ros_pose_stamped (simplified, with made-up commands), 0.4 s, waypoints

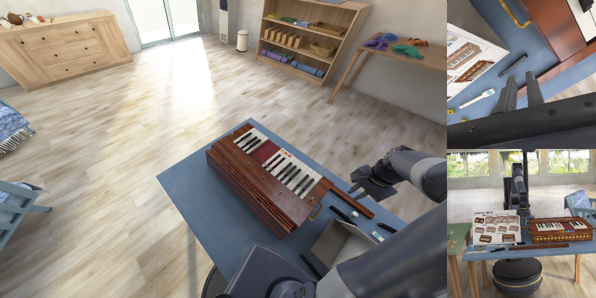R 506 -42 185, 0 -1 -100, 54 84 0, 17. Base. Camera 1 200 775, 50 38 -78, 61 -79 0
pose: {position: {x: 0.5063, y: -0.0421, z: 0.1848}, orientation: {x: 0.281, y: 0.960, z: -0.002, w: 0.001}}
gripper: {position: 0.0168}
base: {forward: 0.0000, left: 0.0000, turn_left: 0.000}

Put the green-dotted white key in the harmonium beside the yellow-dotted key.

pose: {position: {x: 0.5070, y: -0.0437, z: 0.1932}, orientation: {x: 0.285, y: 0.958, z: -0.003, w: 0.001}}
gripper: {position: 0.0278}
